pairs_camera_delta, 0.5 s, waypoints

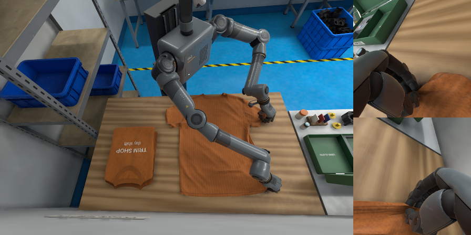R 474 342 848, 6 47 88, 92 31 -23, 1, tips 19 44 118, 25 60 122, 6 64 123, -14 65 121. L 549 10 1022, 7 47 88, -75 -56 36, 2, tips 18 -43 118, 25 -59 122, 6 -64 123, -14 -64 121. Base. Camera 957, -8 -48 -87

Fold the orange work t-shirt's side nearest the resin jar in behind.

R: position x=-6 y=+1 z=+6 rotation rx=+0.1 ry=-0.2 rz=+0.1 grip=+5 thumb thumb_x=-1 thumb_y=-6 thumb_z=+3 index index_x=+0 index_y=-1 index_z=+1 middle middle_x=+0 middle_y=-2 middle_z=+0 ring ring_x=+0 ring_y=-7 ring_z=+0 | L: position x=-5 y=-2 z=+6 rotation rx=+0.2 ry=-0.2 rz=+0.1 grip=+5 thumb thumb_x=-1 thumb_y=+6 thumb_z=+3 index index_x=+0 index_y=+0 index_z=+2 middle middle_x=+0 middle_y=+3 middle_z=+1 ring ring_x=+0 ring_y=+6 ring_z=-1 | base forward=+0 left=+0 turn_left=+0.0
